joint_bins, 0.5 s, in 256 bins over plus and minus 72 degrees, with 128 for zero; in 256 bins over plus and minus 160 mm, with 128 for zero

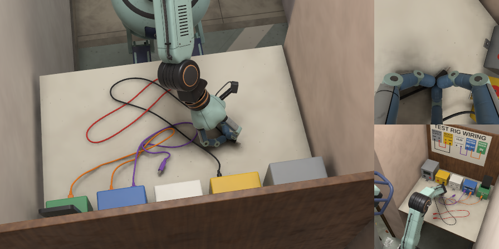R joints 2 15 105 48 38 -33, 530 93 10, 31 44 -84, 95 -16 27, 5, tips 0 -11 132, 8 5 130, -9 6 132. Torso joints 126. Base. Camera 1126 -98 1328, -44 6 -90, 16 99 -1

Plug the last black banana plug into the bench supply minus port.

128 124 125 122 133 136 2 128 128 128 129 128 129 128 128 129 128 128 128 128
